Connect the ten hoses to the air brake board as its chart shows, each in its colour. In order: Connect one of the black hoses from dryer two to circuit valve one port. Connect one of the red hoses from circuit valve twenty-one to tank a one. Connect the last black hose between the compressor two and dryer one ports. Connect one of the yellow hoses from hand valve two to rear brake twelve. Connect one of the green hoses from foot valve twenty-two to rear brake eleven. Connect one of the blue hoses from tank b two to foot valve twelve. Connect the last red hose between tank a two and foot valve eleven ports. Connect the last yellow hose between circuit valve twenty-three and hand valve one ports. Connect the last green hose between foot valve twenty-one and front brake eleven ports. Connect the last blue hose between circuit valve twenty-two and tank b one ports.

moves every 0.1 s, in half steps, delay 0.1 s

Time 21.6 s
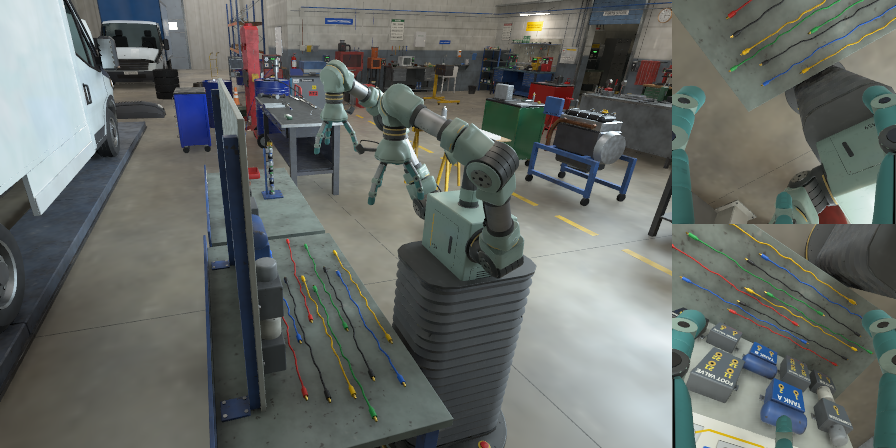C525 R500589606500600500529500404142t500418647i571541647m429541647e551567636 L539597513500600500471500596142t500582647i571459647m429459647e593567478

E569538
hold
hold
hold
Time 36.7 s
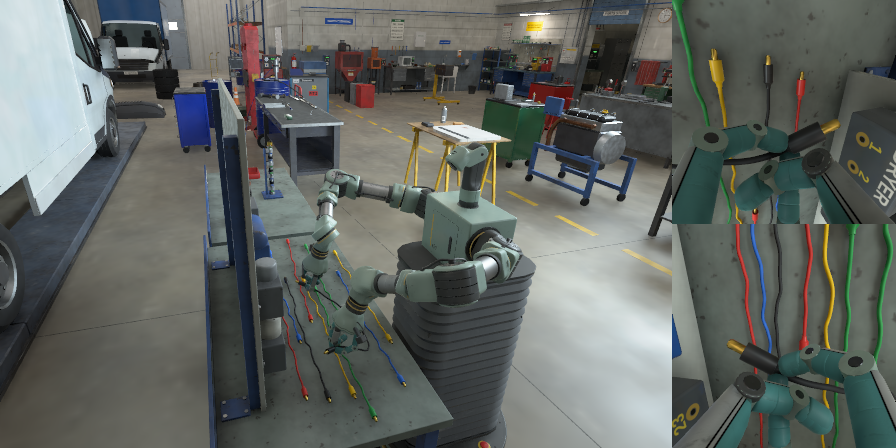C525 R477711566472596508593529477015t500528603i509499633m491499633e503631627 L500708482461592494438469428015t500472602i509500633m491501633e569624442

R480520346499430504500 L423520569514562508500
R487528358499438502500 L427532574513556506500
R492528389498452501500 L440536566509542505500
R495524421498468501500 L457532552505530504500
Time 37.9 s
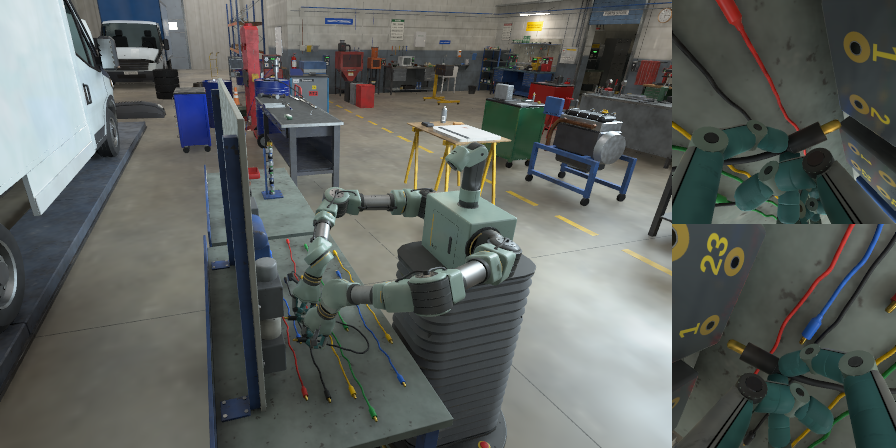C525 R472718529471595491591530528015t500528603i509499633m491499633e503639600 L481715499461589522412471462015t500472602i509500633m491501633e558635449

R500498506 L503496505
L502496507
hold
hold
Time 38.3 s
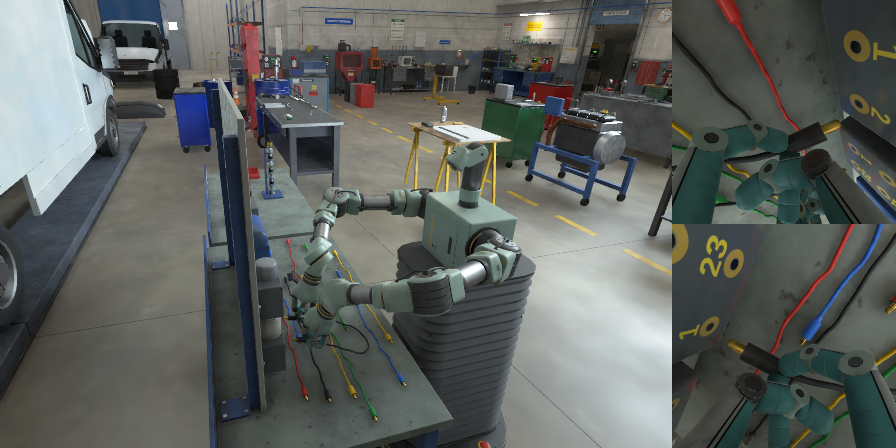C525 R472718529471595491591531528015t500528603i509499633m491499633e503639600 L481715500461589522412471462015t500472602i509500633m491501633e558635450

hold
hold
R493502496 L487504502
R483508488 L472510504
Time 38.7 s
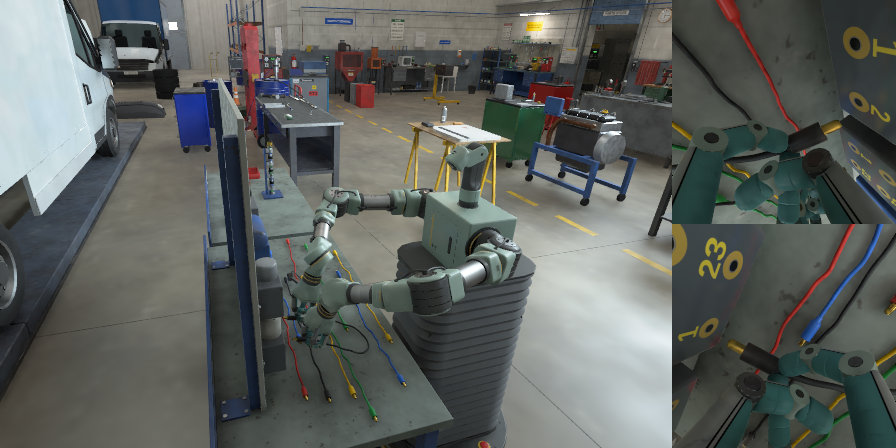C525 R471718529471595491591530528015t500528603i509499633m491499633e503639600 L480715500461589522412471462015t500472602i509500633m491501633e558635450

R474512482 L458516506
R470514481 L456518508
R474512482 L462514507
R479508485499500502500 L471508506
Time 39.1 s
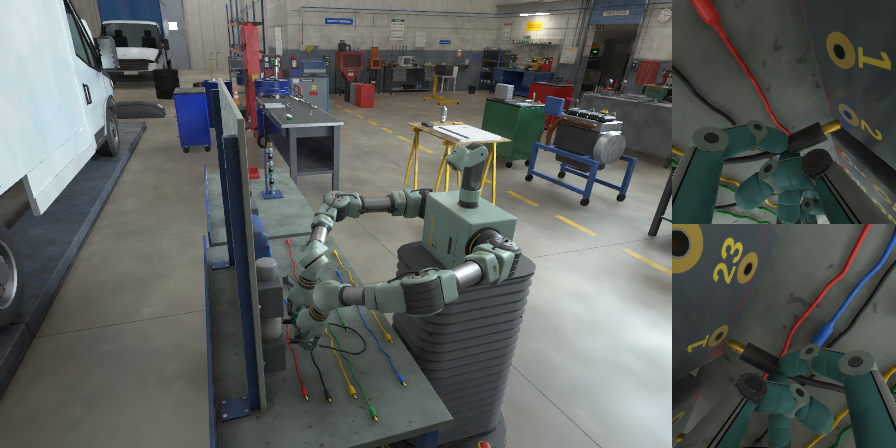C525 R467720527471595491591530528015t500528603i509499633m491499633e503641597 L474718501461589522412471462015t500472602i509500633m491501633e554638453

R486504490 L480502504
R489500495 L487498500
L494498500
hold
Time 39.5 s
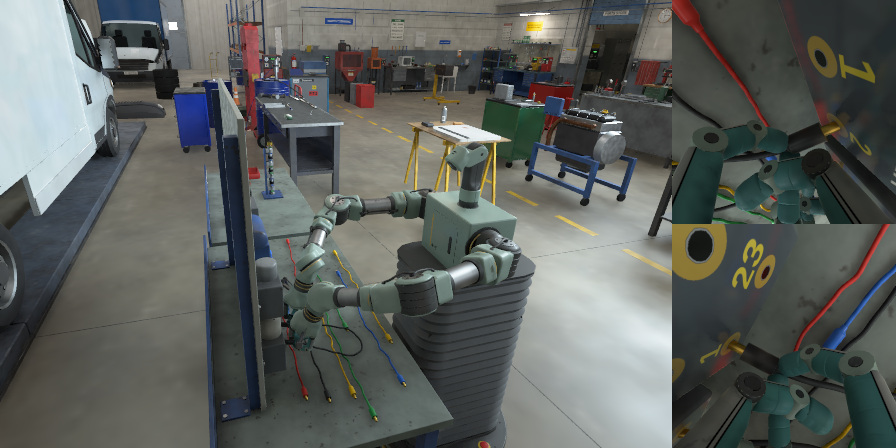C525 R465721525471595491591531528015t500528603i509499633m491499633e504643594 L471719501461589522412471462015t500472602i509500633m491501633e552641456

hold
hold
R499492502498500508500 L501490496498498506500
R499486502495500515500 L504484495496496513500
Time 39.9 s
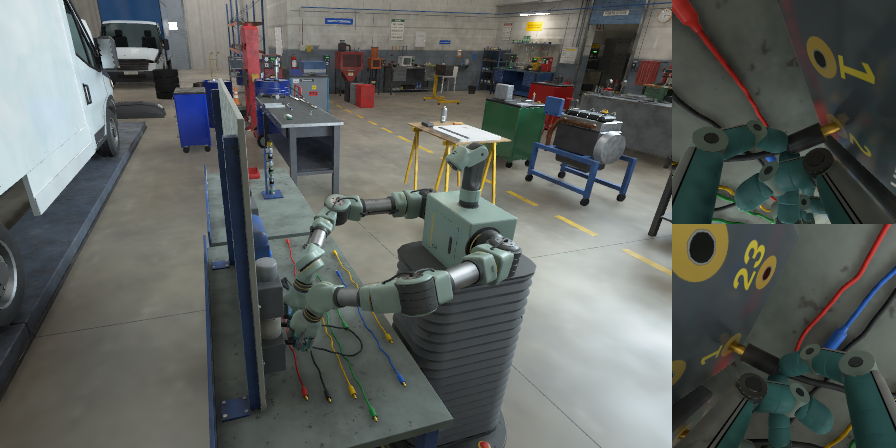C525 R464721525471595491591531528015t500528603i509499633m491499633e504644594 L470719501461589522412471462015t500472602i509500633m491500633e552641456

R499478502492500525500 L505476491494492521500
R496474501491500531500 L501470490492490527500e515474486
R488476498491500529500e500482508 L493470488492490527500
R478480496493500523500e501492498 L486472485495492524500
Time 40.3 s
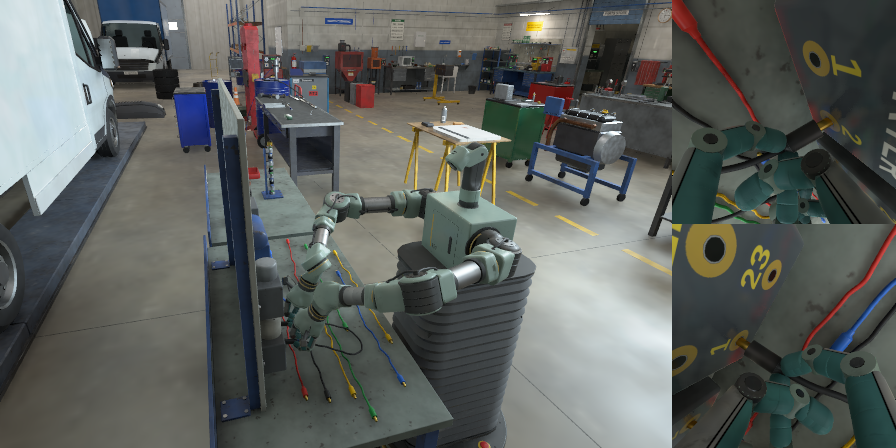C525 R464719525459591488587542527015t500528603i509501633m491501634e503642596 L471716500451586517417461460016t500472602i509498634m491498634e554639454

R466484494495500515500 L473480486
R461490492i481493485m519493485 L465486485
R462492493 L468490488499498504500
R466488496i481492485m519492485 L472486487
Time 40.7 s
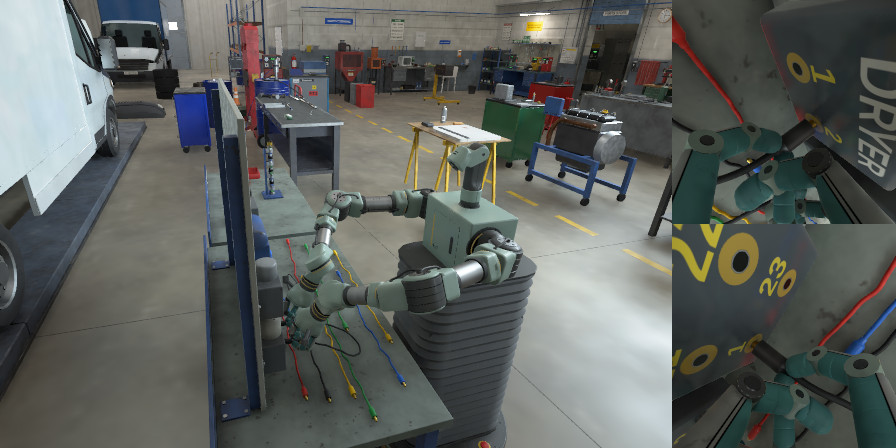C525 R462718524453587486583549526017t500528603i510506635m491506635e503641596 L469715498445582515421455458019t500472602i510494635m490494636e554638453

R468486496 L476486489
R471486498 L479486487
hold
hold
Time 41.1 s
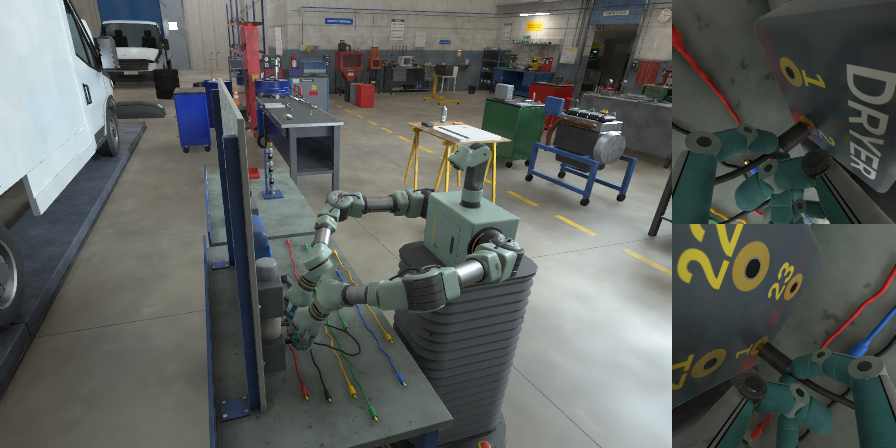C525 R461717524453587486583549526021t500528603i510510635m492510636e504641595 L468714498445582515421455458021t500472602i510491636m490491636e554638454

hold
hold
hold
hold
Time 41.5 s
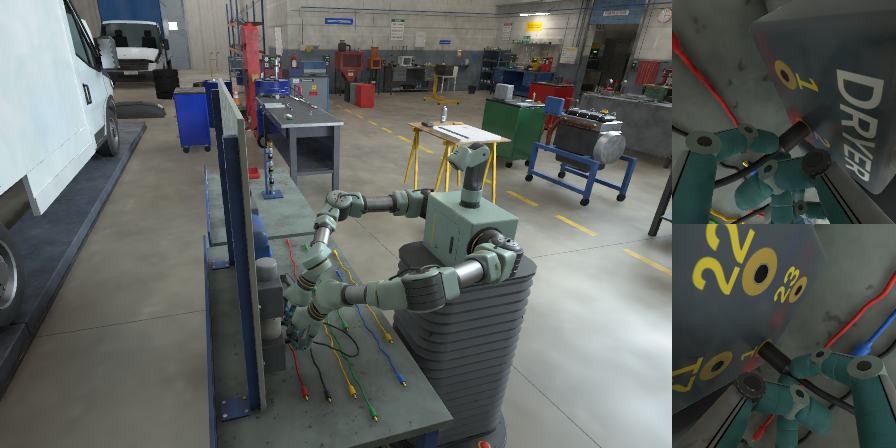C525 R460717523453587486583549526020t500528603i510509635m491509636e504641595 L467713497445582515421455458020t500472602i510492635m490492636e554637454

hold
R493500502 L498496499
R507504504 L509500505
R515508507 L516504509
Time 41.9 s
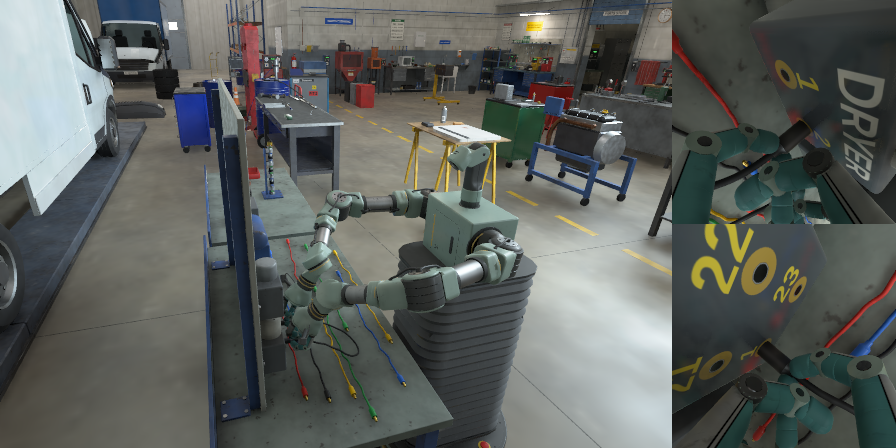C525 R460717523453587486583549526019t500528603i510508635m491508635e504641595 L468714497445582515422454458019t500472602i510493635m490493636e554637454

R519506508 L518504510
R515502507 L516500509
hold
hold
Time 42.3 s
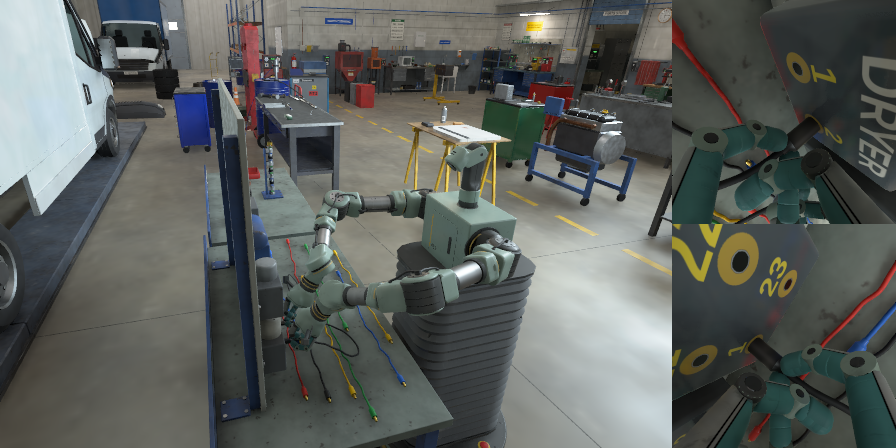C525 R462718524452587486583550526015t500528603i509500633m492500634e503640597 L469715498444582514422454458016t500472602i510500634m490500634e555638453

hold
L508494502
hold
Li515491503m484491503
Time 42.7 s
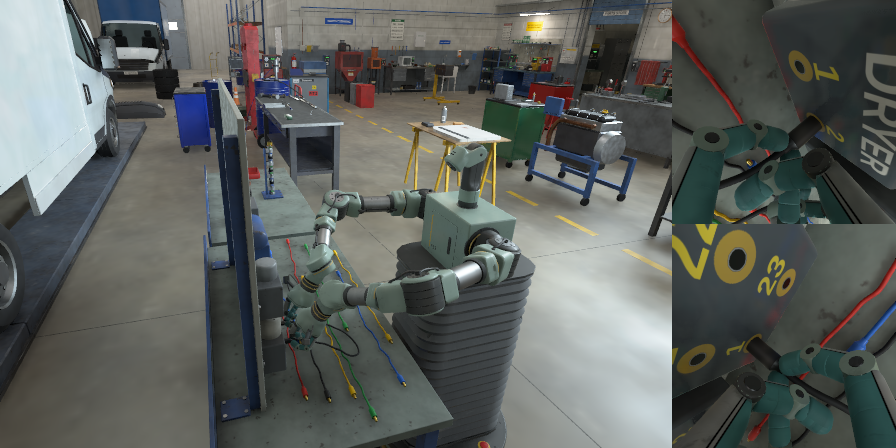C525 R462718524452587486583550526015t500528603i509499633m492499633e503640597 L469715499444582514422454458016t500472602i509501634m490501634e555637452

Li521484510m480484509
Li522481511m478481511
Li509491507m492491507
Li496501504m504501504
